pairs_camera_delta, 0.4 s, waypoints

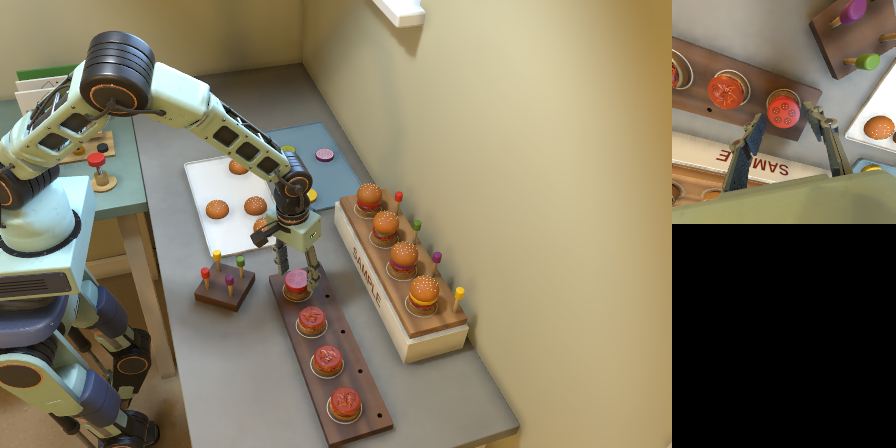R -82 106 1295, 0 69 72, -81 -42 41, 66. Base. Camera 1044, 4 -73 -69

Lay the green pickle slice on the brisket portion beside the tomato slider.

position x=-2 y=-34 z=+0 | base forward=+0 left=+0 turn_left=+0.0
